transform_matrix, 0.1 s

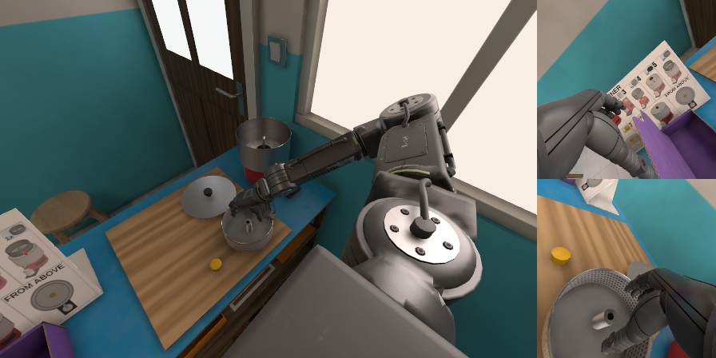R 408 -285 96, -1 0 -100, 88 47 -1, 73, tips 12 -4 105, 18 81 105, 4 82 105, -11 82 102, -24 82 89. L 451 346 364, 0 0 -100, -100 0 0, 81, tips 13 10 103, 18 -89 104, 3 -90 105, -11 -90 102, -24 -88 86. Base. Head -47 47. Camera 107 -58 664, 46 -50 -73, -73 -68 0
right matrix: -0.471 0.882 -0.006 0.408 0.882 0.471 0.000 -0.285 0.003 -0.005 -1.000 0.096; gripper: 0.073; thumb: 0.012 -0.004 0.105; index: 0.018 0.081 0.105; middle: 0.004 0.082 0.105; ring: -0.011 0.082 0.102; little: -0.024 0.082 0.089
left matrix: 0.000 -1.000 -0.002 0.451 -1.000 0.000 -0.001 0.346 0.001 0.002 -1.000 0.364; gripper: 0.081; thumb: 0.013 0.010 0.103; index: 0.018 -0.089 0.104; middle: 0.003 -0.090 0.105; ring: -0.011 -0.090 0.102; little: -0.024 -0.088 0.086
base: 0.000 0.000 0.000
head: -0.821 0.820

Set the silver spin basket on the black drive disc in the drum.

right matrix: -0.471 0.882 -0.006 0.408 0.882 0.471 0.000 -0.285 0.003 -0.005 -1.000 0.083; gripper: 0.068; thumb: 0.012 0.001 0.105; index: 0.018 0.076 0.105; middle: 0.004 0.076 0.105; ring: -0.011 0.077 0.102; little: -0.023 0.078 0.091
left matrix: 0.000 -1.000 -0.001 0.451 -1.000 0.000 -0.001 0.346 0.001 0.001 -1.000 0.364
